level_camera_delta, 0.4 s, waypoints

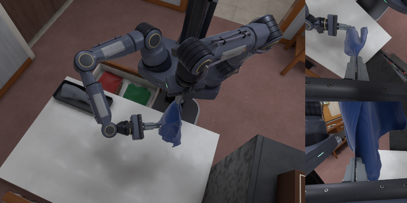R 64 962 384, 97 18 17, 14 17 -97, 2. L 119 634 348, 0 100 0, 97 0 23, 3. Base. Camera 1940, 4 88 47, 100 -5 0

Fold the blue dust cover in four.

R452470506494499518498 L509501498501488500502 B500500500
